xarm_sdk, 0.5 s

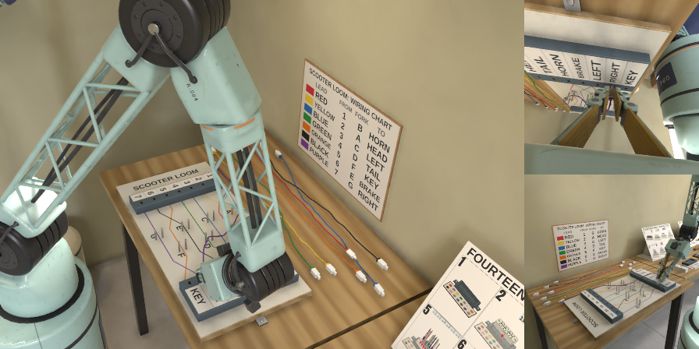R 383 -148 82, 0 72 -69, -100 0 0, 12. Camera 28 -966 1029, 42 69 -59, 87 -49 4
arm.set_servo_cartesian([383.4, -148.2, 82.1, 179.7, 46.1, -90.1])
arm.set_gripper_position(56)

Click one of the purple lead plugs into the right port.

arm.set_servo_cartesian([384.1, -147.4, 74.9, 179.8, 45.8, -90.1])
arm.set_gripper_position(2)
